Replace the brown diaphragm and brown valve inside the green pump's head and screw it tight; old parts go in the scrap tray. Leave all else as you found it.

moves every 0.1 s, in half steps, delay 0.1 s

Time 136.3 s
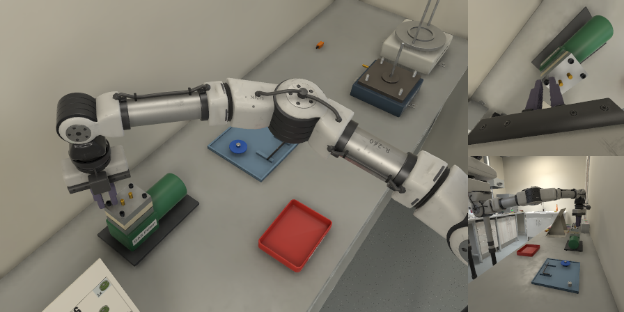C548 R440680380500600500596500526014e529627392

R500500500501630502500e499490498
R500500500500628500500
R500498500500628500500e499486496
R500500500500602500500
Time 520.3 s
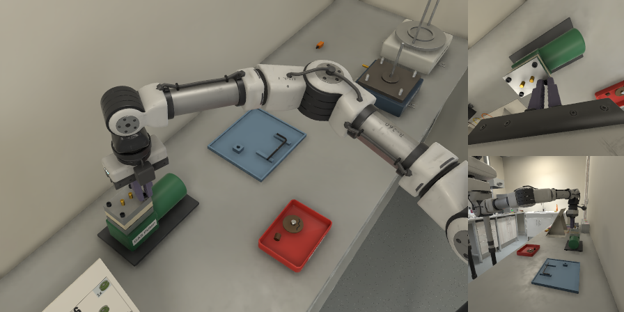C548 R457680385501600500587500549008e543629409

R498500501503628500500
R498502501501628502500e503486500
R498502501501630502500
R498502501503630500500
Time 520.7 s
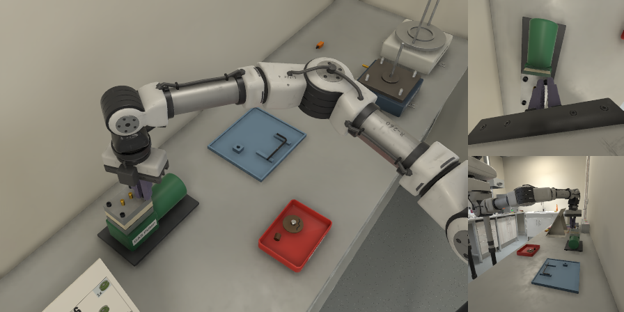C548 R457680385500600499593499463008e543628409

R498502501503602500500e499492498
R498500501503554500500
hold
R498500501500502500500
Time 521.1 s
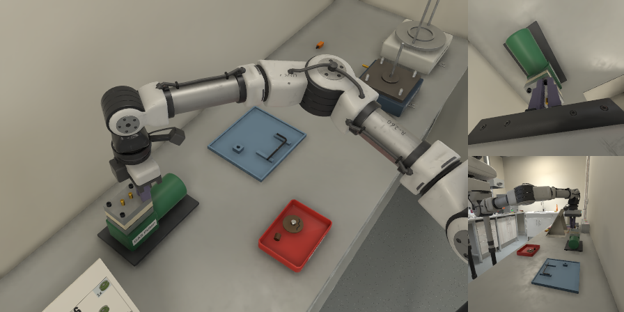C548 R457680385500600500557500418008e543626409

hold
R498500501500500500510
R498500501500500500507
hold
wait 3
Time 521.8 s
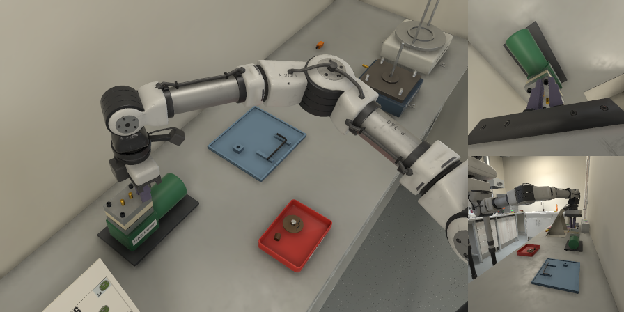C548 R457680385500600500557500418015e543626409

R502500499500490500500
R502500499500450500500
R500500500498404501500e503506503
R500500500497378500500
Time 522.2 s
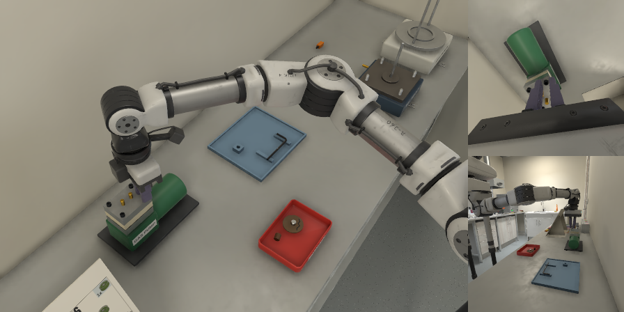C548 R457680385500600500567500425015e543627409

R500500500497372500500e501508502
R500502500499370498500
R500500500498370501500e501504502
R500500500498372501500
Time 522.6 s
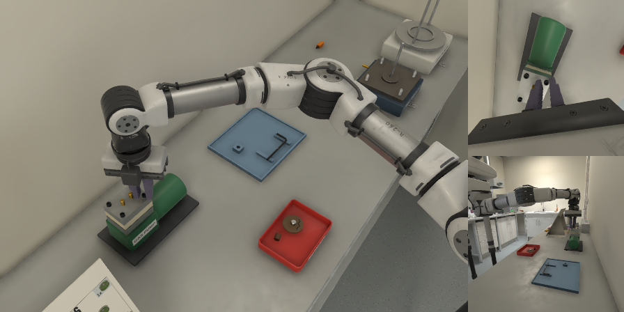C548 R457680385500600500600500502015e543629409

R500500500498372501500
R500502500499370498500e496510498
R500502500499370498500
R500500500498372501500e497500500
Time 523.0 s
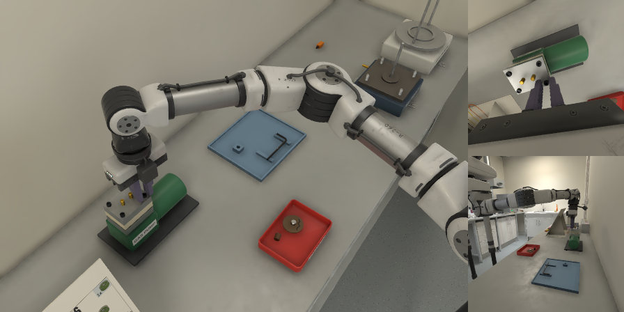C548 R457681385500600500561500580015e543631410

R500500500498372501500
R500498500498370501500e501504502
R500500500499370498500
R500500500499370498500e499502498
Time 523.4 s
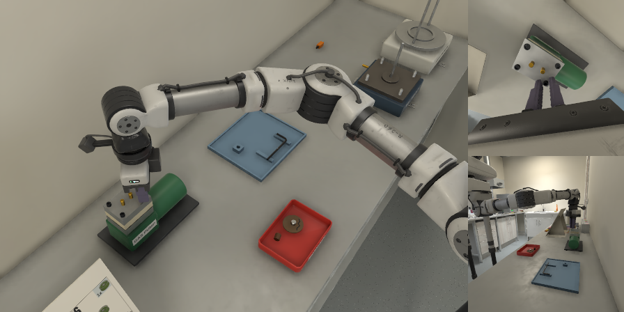C548 R457681385500600500476500597015e543632410

R500500500497372500500
R500500500498372501500e501504502
R500500500498372501500
R500500500500370500500e503500500
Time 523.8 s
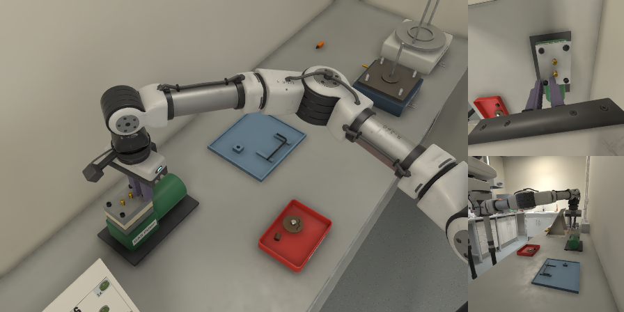C548 R457680385500600500409500542015e543633410

R500500500497370500500
R500500500497370500500e500502500
R500500500497372500500
R500500500498372501500e500496500
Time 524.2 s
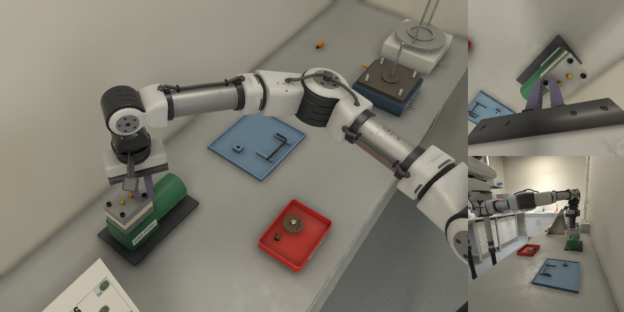C548 R457681385501600499411500455015e543634410

R499500498498370501500
R500500500498370501500
R500500500498378501500e501502502
R501502502500422500500
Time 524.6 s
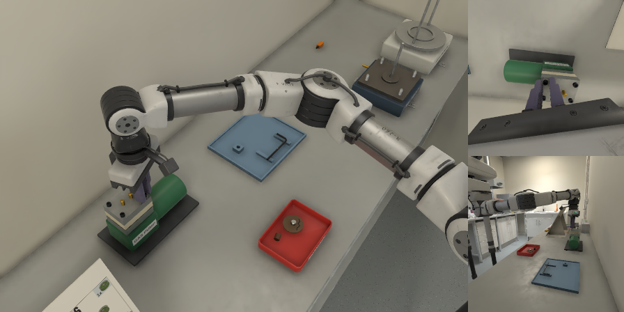C548 R456680385500600500479500402015e542635410

R500500500500468500500
R499500498500494500500
hold
hold
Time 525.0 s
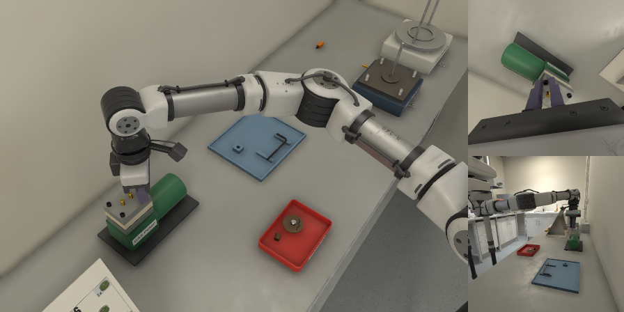C548 R457681385500600500514500401015e543634410

R501500502500500500485
hold
hold
hold
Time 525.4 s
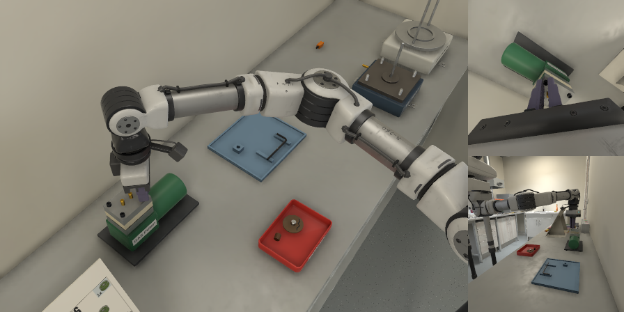C548 R457681385500600500514500401009e543634410

hold
hold
R500500500500528500500
R500500500500576500500
R500500500502612499500e499496498
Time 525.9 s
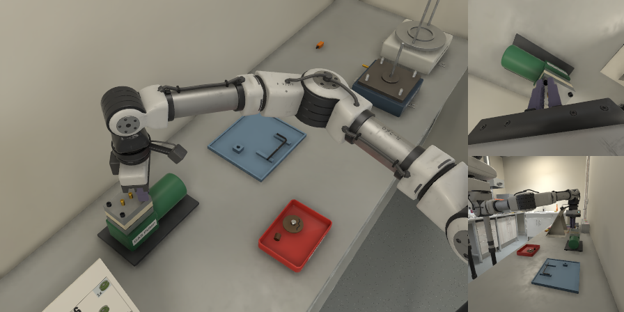C548 R457681385500600500502500400009e543634410

R500500500503626500500
R500500500503628500500e500492500
R499500498503630500500
R499500498502630499500e497492497
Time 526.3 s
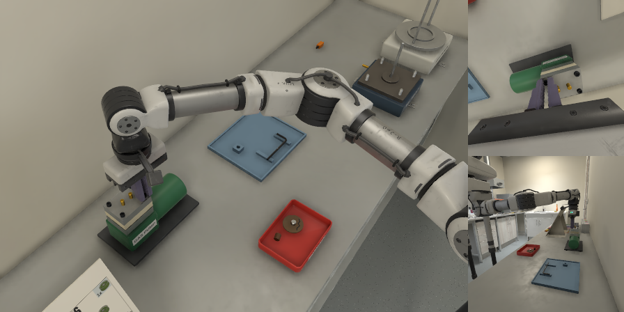C548 R457681385500600500425500434009e543634410

R499500498502630499500
R499500498502628499500e502492499
R499500498503628500500
R499500498503628500500
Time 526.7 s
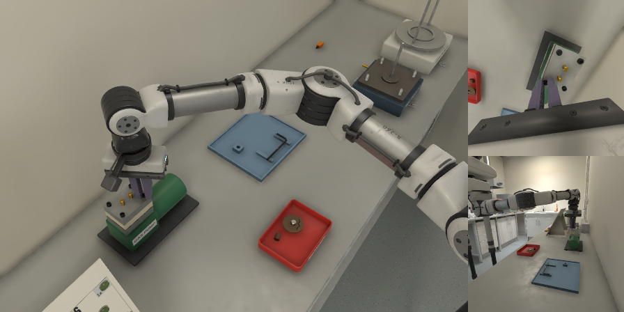C548 R457681385501600500401501517009e543633410

R497500500501630502500e500494500
R497500500501630502500
R497500500501630502500e500492500
R497500500503628500500
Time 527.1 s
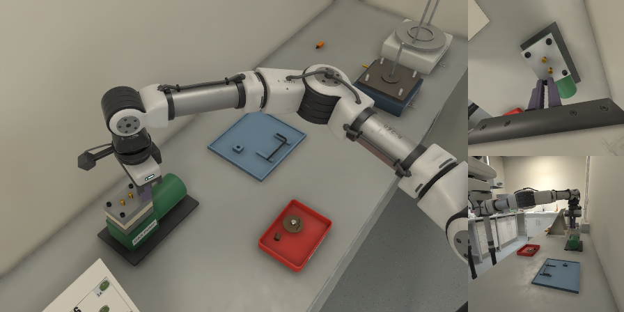C548 R457681385501600500452500588009e543632410

R497500500503628500500e499494498
R497500500503630500500
R497500500501630502500e500490500
R497500500501630502500
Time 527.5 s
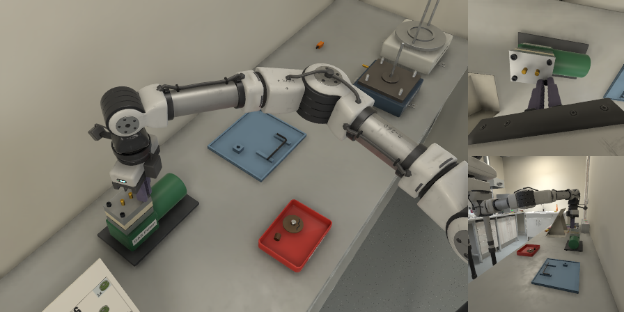C548 R457681385501600500538500592009e543631410

R497500500503628500500e502488499
R497500500503628500500
R497500500503630500500e502488499
R498500501503630500500
